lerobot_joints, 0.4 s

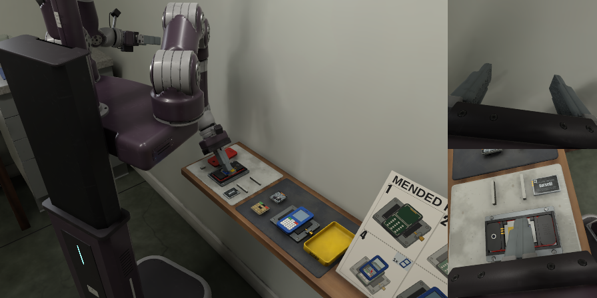R joints -27 60 44 80 -50 39 6, 287 -195 33, -19 -63 -75, -95 31 -2, 0. L joints 35 -3 64 106 -59 -66 -152, 461 256 350, 90 -33 -29, -25 -93 26, 94. Torso joints 846. Base. Camera -582 -720 821, 70 43 -57, 52 -85 0
{"right_j1.pos": -26.5, "right_j2.pos": 60.0, "right_j3.pos": 43.5, "right_j4.pos": 80.4, "right_j5.pos": -50.2, "right_j6.pos": 38.5, "right_j7.pos": 6.4, "right_grip.pos": 0, "left_j1.pos": 34.9, "left_j2.pos": -3.4, "left_j3.pos": 64.2, "left_j4.pos": 105.7, "left_j5.pos": -59.0, "left_j6.pos": -65.6, "left_j7.pos": -152.5, "left_grip.pos": 100, "t1.pos": 845.6, "forward.pos": 0.0, "left.pos": 0.0, "turn_left.pos": 0.0}

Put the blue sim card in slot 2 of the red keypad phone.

{"right_j1.pos": -27.2, "right_j2.pos": 58.1, "right_j3.pos": 44.3, "right_j4.pos": 82.2, "right_j5.pos": -49.9, "right_j6.pos": 37.8, "right_j7.pos": 7.0, "right_grip.pos": 0, "left_j1.pos": 34.9, "left_j2.pos": -3.5, "left_j3.pos": 64.2, "left_j4.pos": 105.8, "left_j5.pos": -59.0, "left_j6.pos": -65.6, "left_j7.pos": -152.4, "left_grip.pos": 100, "t1.pos": 845.4, "forward.pos": 0.0, "left.pos": 0.1, "turn_left.pos": 0.0}
